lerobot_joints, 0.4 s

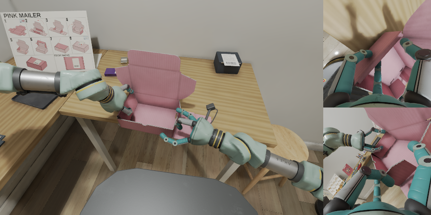R joints 41 42 -73 117 -132 2 -7, 444 30 891, 36 93 -3, 14 -9 -99, 97, tips 0 28 101, 71 38 144, -52 30 146. L joints 95 53 -110 124 -145 71 49, 513 218 858, 48 -13 -87, 84 -20 50, 53, tips 0 65 147, 11 -15 147, -18 -8 146. Torso joints 306. Base. Head 8 48. Camera 102 12 1339, 66 9 -75, 14 -99 0
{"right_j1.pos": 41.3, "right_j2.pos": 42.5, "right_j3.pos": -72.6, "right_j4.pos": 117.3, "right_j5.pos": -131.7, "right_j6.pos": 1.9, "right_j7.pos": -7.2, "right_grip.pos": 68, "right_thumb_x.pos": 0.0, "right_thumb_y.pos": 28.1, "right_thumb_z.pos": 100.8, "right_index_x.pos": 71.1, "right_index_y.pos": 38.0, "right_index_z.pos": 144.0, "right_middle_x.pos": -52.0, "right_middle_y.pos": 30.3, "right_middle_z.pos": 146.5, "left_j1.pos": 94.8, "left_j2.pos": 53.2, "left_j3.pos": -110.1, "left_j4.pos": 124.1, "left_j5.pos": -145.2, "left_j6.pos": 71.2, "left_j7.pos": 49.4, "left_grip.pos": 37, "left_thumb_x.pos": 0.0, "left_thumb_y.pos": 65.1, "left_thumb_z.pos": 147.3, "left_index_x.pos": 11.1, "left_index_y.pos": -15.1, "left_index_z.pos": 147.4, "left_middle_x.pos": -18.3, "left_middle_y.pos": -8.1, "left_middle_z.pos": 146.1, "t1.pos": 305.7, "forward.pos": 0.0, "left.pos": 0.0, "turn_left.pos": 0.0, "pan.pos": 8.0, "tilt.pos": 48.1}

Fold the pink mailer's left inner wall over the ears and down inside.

{"right_j1.pos": 41.6, "right_j2.pos": 42.5, "right_j3.pos": -73.2, "right_j4.pos": 117.0, "right_j5.pos": -131.1, "right_j6.pos": 1.5, "right_j7.pos": -6.6, "right_grip.pos": 65, "right_thumb_x.pos": 0.0, "right_thumb_y.pos": 27.0, "right_thumb_z.pos": 98.7, "right_index_x.pos": 64.1, "right_index_y.pos": 41.0, "right_index_z.pos": 146.0, "right_middle_x.pos": -52.4, "right_middle_y.pos": 30.4, "right_middle_z.pos": 147.3, "left_j1.pos": 94.3, "left_j2.pos": 53.2, "left_j3.pos": -109.4, "left_j4.pos": 125.0, "left_j5.pos": -146.9, "left_j6.pos": 72.8, "left_j7.pos": 52.9, "left_grip.pos": 27, "left_thumb_x.pos": 0.0, "left_thumb_y.pos": 65.2, "left_thumb_z.pos": 147.3, "left_index_x.pos": 4.0, "left_index_y.pos": -11.8, "left_index_z.pos": 144.0, "left_middle_x.pos": -13.5, "left_middle_y.pos": -9.1, "left_middle_z.pos": 144.9, "t1.pos": 305.6, "forward.pos": 0.0, "left.pos": 0.0, "turn_left.pos": 0.0, "pan.pos": 8.1, "tilt.pos": 48.1}
